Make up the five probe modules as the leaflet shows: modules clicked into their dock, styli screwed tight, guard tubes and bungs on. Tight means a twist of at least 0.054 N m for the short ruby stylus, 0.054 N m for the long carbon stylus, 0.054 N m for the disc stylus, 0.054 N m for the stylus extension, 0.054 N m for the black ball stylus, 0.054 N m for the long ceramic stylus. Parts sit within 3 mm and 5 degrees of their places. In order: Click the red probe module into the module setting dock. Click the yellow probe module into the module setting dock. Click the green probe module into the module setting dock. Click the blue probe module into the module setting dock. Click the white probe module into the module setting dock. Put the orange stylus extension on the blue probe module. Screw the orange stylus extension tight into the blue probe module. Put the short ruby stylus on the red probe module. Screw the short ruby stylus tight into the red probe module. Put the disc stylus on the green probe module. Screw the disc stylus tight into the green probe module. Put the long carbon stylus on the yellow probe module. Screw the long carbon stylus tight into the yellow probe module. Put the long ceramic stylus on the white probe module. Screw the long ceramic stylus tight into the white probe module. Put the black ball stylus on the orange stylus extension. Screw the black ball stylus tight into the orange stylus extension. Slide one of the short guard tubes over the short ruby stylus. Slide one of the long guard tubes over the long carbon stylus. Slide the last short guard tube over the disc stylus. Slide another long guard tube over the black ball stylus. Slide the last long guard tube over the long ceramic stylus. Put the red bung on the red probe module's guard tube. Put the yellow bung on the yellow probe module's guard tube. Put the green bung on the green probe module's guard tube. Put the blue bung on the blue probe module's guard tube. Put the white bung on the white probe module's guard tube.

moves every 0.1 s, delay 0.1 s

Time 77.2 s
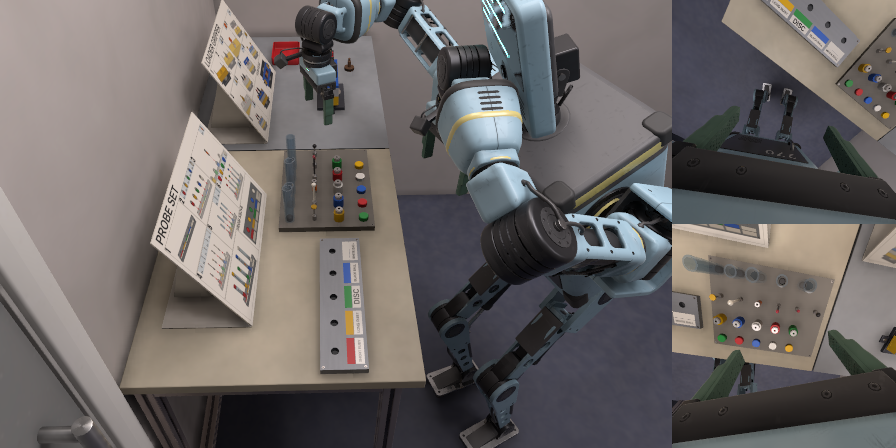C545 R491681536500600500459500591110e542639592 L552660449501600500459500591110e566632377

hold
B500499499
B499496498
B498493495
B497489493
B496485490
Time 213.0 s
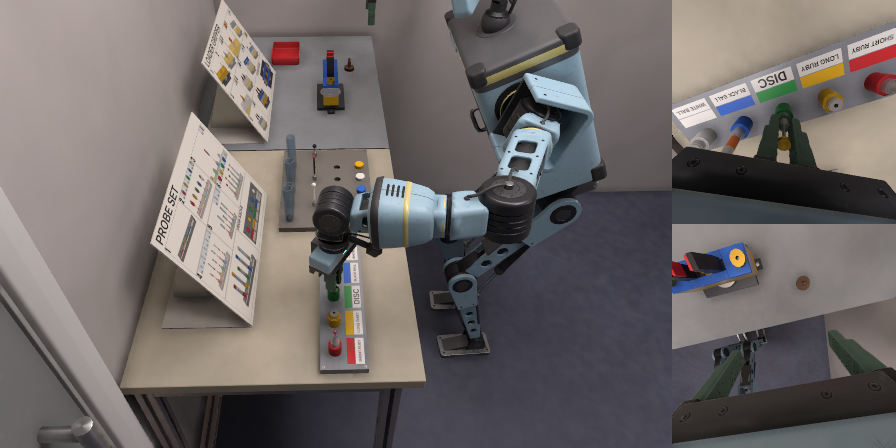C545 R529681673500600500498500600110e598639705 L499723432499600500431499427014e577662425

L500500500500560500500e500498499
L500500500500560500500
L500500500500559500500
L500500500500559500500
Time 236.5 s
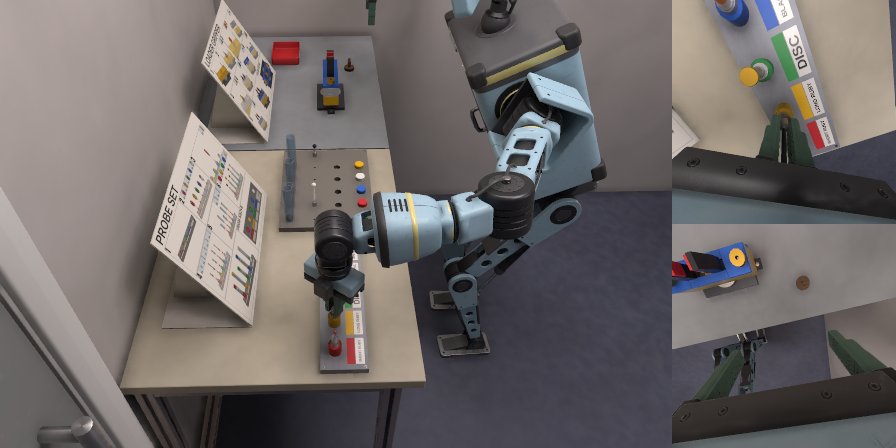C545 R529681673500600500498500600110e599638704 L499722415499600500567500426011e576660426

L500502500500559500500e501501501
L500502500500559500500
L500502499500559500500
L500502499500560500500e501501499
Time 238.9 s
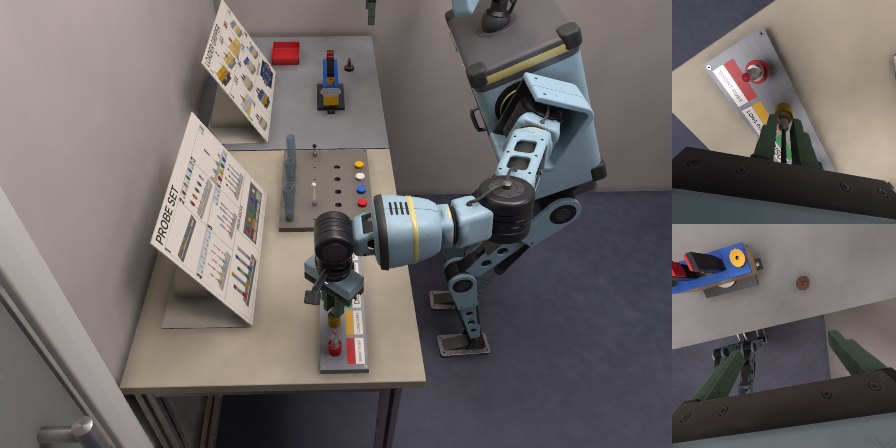C545 R529681673500600500498500600110e598638705 L499723415499600500410499545018e576662425

L500500500500441500500
L499500500500441500500
L500500500500440500500e500497500
L500500500500440500500
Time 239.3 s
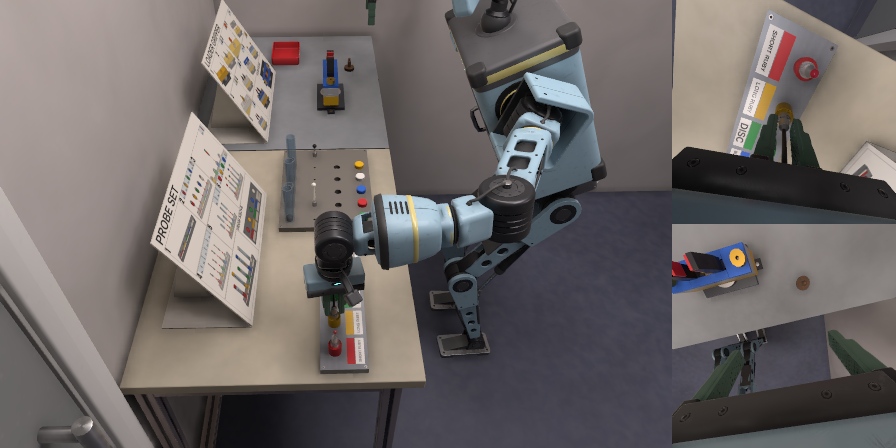C545 R529681673500600500498500600110e598638705 L499723415499600500409500459018e576661425

L500500500500441500500
L500501500500441500500
L500500500500440500500
Re500500499 L500500500500440500500e500496500
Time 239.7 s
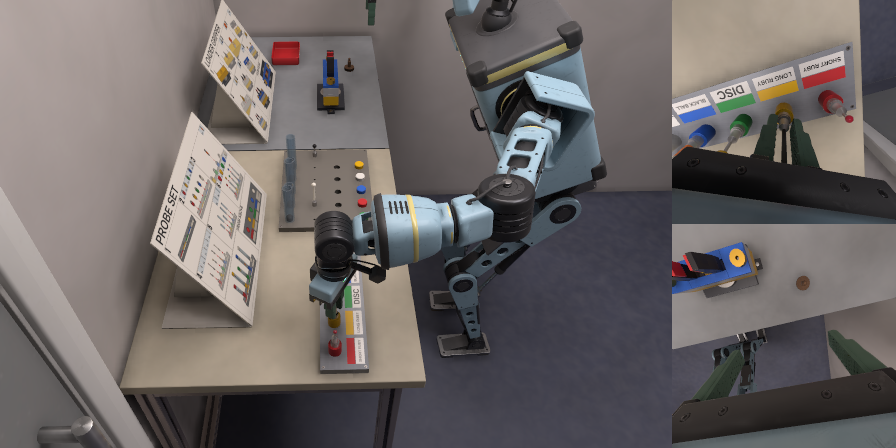C545 R529681673500600500498500600110e598638705 L499723415499600500474500404018e576661426

L500500500500441500500
L500499501500441500500
L500500500500440500500
L500501500500440500500
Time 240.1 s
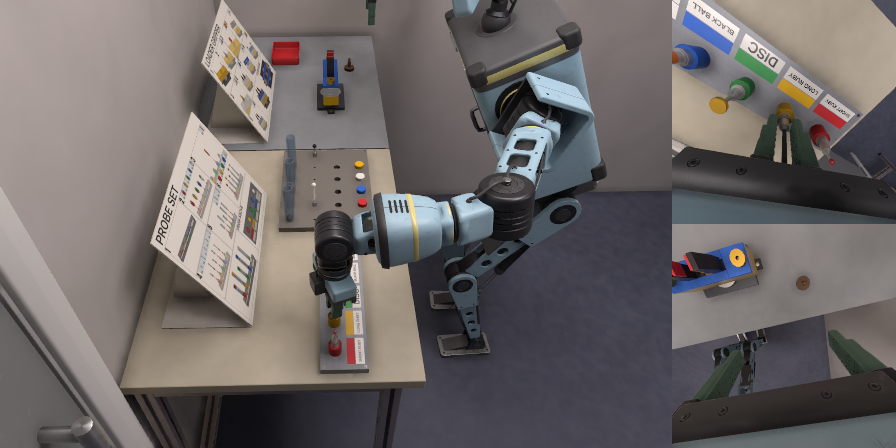C545 R529681673500600500498500600110e599638704 L499723415499600500558501419018e576660426

Re500501500 L500500500500441500500e500496500
L500499500500441500500
L500499500500440500500
L500500500500440500500
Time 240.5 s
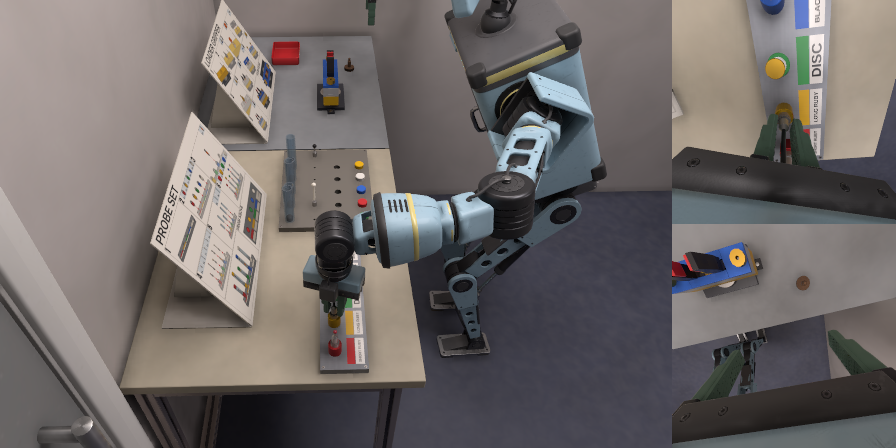C545 R529681673500600500498500600110e599638704 L499723415499600500600501493018e576660426

L500501500500440500500e499496502
L500500500501441500500
L500500501501441500500
L501501500500441500500
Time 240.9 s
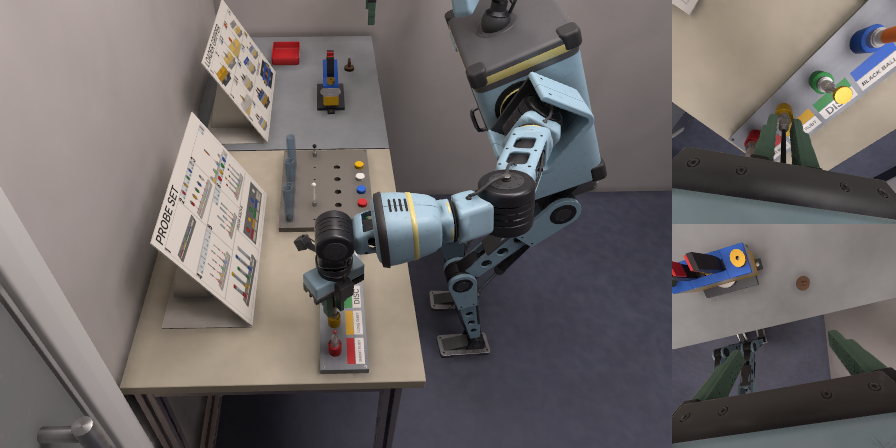C545 R529681673500600500498500600110e599638704 L499723415499600501569500573018e576659426

L500500500500444500482
L500499500500465500500
L500500500500487500500
hold
